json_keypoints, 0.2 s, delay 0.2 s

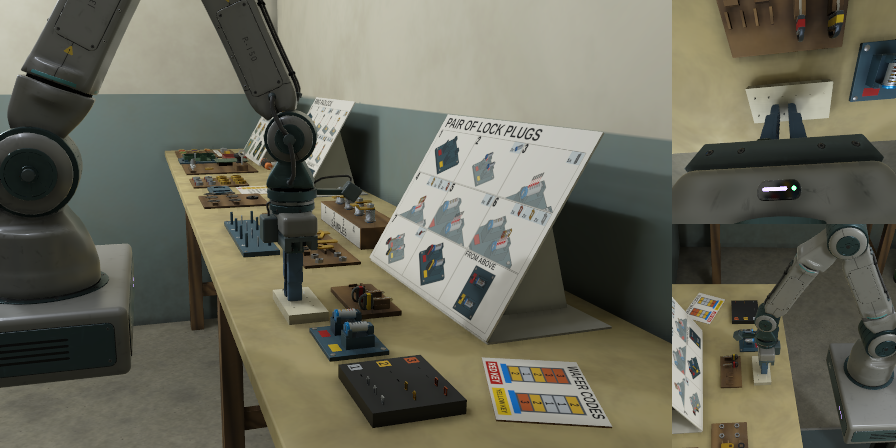R 398 -38 27, 0 1 -100, 1 -100 -1, 12. Camera 205 -948 331, 27 94 -22, 96 -27 0
{"arm": {"points": [398.2, -39.0, 147.2, 398.2, -22.3, 27.3, 398.5, -54.1, 27.0]}}

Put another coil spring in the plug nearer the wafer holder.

{"arm": {"points": [398.1, -39.4, 147.1, 398.1, -28.6, 27.2, 398.3, -48.6, 27.1]}}
